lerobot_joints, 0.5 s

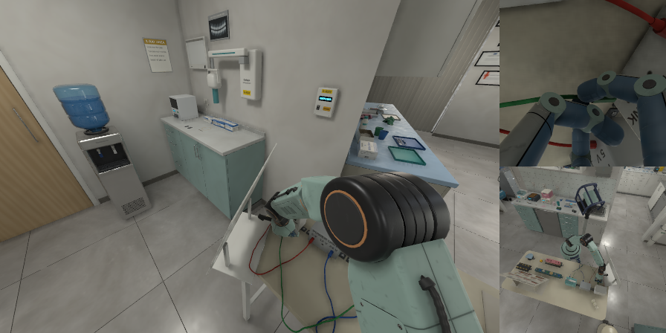R joints -17 31 99 -38 33 97, 543 99 886, 29 -22 -93, 59 -72 36, 13, tips 0 27 99, 7 0 127, -9 2 129. Torso joints 250. Base. Camera 63 217 1521, 85 7 -52, 8 -100 0
{"j1.pos": -17.4, "j2.pos": 31.2, "j3.pos": 99.3, "j4.pos": -37.9, "j5.pos": 33.5, "j6.pos": 97.1, "grip.pos": 9, "thumb_x.pos": 0.0, "thumb_y.pos": 27.3, "thumb_z.pos": 99.4, "index_x.pos": 6.9, "index_y.pos": -0.3, "index_z.pos": 127.5, "middle_x.pos": -9.0, "middle_y.pos": 2.4, "middle_z.pos": 128.8, "t1.pos": 250.2, "forward.pos": 0.0, "left.pos": 0.0, "turn_left.pos": 0.0}

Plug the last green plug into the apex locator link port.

{"j1.pos": -16.5, "j2.pos": 32.2, "j3.pos": 96.9, "j4.pos": -36.3, "j5.pos": 36.0, "j6.pos": 98.5, "grip.pos": 0, "thumb_x.pos": 0.0, "thumb_y.pos": 27.2, "thumb_z.pos": 99.5, "index_x.pos": -4.5, "index_y.pos": 1.0, "index_z.pos": 119.7, "middle_x.pos": 1.1, "middle_y.pos": 0.3, "middle_z.pos": 121.9, "t1.pos": 250.2, "forward.pos": 0.0, "left.pos": 0.0, "turn_left.pos": 0.0}
